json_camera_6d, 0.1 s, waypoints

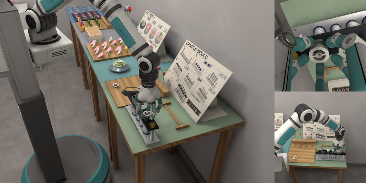R 46 95 1066, 0 82 57, 72 -39 57, 43, tips 0 -30 147, 28 -9 147, 17 23 147, -17 23 147, -29 -9 147. Camera 799, 0 -83 -56
{"arm": {"position": [0.046, 0.095, 1.066], "rotation": [-0.691, -0.410, 0.596, 0.723, -0.392, 0.569], "gripper": 0.043, "thumb": [0.000, -0.030, 0.147], "index": [0.028, -0.009, 0.147], "middle": [0.017, 0.023, 0.147], "ring": [-0.017, 0.023, 0.147], "little": [-0.029, -0.009, 0.147]}}

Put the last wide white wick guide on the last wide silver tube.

{"arm": {"position": [0.044, 0.078, 1.059], "rotation": [-0.691, -0.409, 0.596, 0.723, -0.392, 0.569], "gripper": 0.044, "thumb": [0.000, -0.030, 0.147], "index": [0.029, -0.009, 0.147], "middle": [0.018, 0.023, 0.147], "ring": [-0.018, 0.024, 0.147], "little": [-0.028, -0.009, 0.147]}}
